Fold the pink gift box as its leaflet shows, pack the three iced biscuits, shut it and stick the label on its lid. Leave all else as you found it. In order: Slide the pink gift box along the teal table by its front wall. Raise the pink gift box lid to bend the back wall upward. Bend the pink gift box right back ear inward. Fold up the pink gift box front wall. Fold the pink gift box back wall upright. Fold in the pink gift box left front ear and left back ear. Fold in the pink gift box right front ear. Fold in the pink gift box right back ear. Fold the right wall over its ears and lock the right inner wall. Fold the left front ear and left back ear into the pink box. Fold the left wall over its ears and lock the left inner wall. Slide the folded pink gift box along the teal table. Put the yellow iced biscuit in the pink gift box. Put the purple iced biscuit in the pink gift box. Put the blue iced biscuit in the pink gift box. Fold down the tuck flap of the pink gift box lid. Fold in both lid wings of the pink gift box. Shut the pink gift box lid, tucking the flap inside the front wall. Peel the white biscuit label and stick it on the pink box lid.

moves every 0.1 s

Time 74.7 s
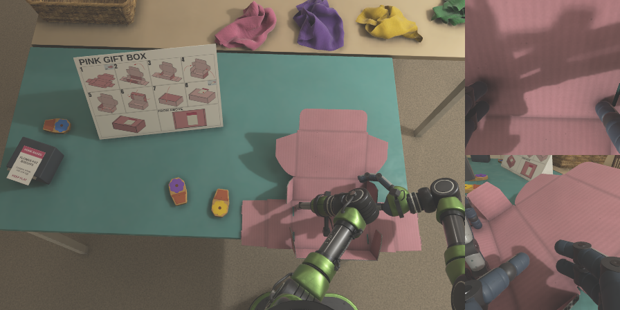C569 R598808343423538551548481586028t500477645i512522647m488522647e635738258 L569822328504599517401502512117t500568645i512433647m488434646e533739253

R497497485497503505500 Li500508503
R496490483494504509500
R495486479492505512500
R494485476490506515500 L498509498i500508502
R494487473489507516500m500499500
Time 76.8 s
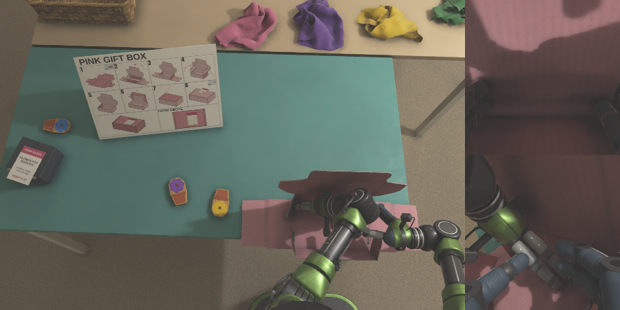C569 R594802321419519556559532574028t500477646i512522647m488521647e632742239 L569822328504599517401502512117t500568646i512433647m488434646e533739253

R498506499
R499505500
R499506500m500503500
hold
Rm500505501 L499510498
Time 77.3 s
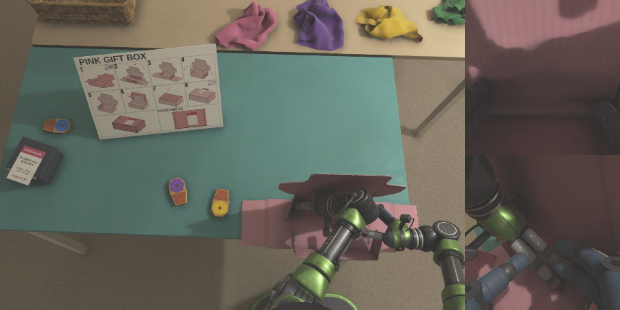C569 R594803321420519557560530574027t500477646i512522647m488519646e632742239 L569822328504598517401502512117t500567645i512433647m488434646e533739253

hold
Rm500507501 Li500511503
Rm500507501
L498510498
Rm500508501 L498507497501499501500t500491501i500510501m500506500
R499506500 L496497493503499501500t500486500i500513500m500513500
Rm500509502 L495484489506499501500
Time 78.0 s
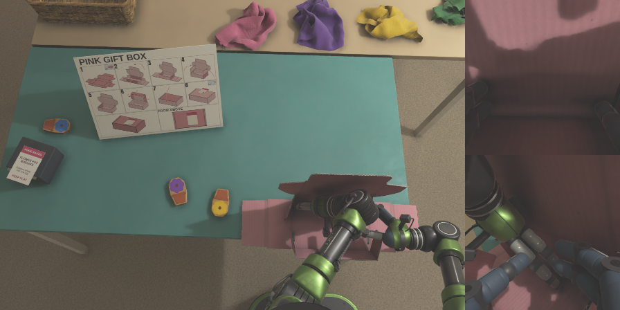C569 R594803321420520557560530574027t500477646i512522647m488519646e632742238 L569822328504598518401502512109t500564645i512435646m488439646e533740252

Rm500510502 L493469485510499501500t500487500i500513500m500512500
Rm500511502 L492458483509497497500t500488500i500512500m500513500
R499505499m500512502 L487461481496486487500t500487500i500512500m500513500
Rm500512501 L483467481481475476500t500488500i500513500m500512500
Rm500512501 L484471482470468466500t500488500i500512500m500512500
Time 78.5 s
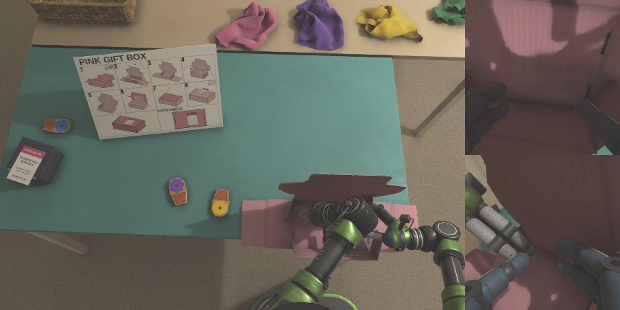C569 R594803320420520557560530574028t500477646i512522647m488521647e632742238 L565808320513597520401513498069t500543645i512456646m488458646e524742241

L486472481467467460500t500488500i500512500m500512500
Rm500512501 L487476480470467457500t500488500i500512500m500512500
L486481480473466456500t500488500i500512500m500512500
L485486482476464456500t500495500i500512500m500505500
Rm500513501 L485488486478462456500t500495500i500505500m500505500
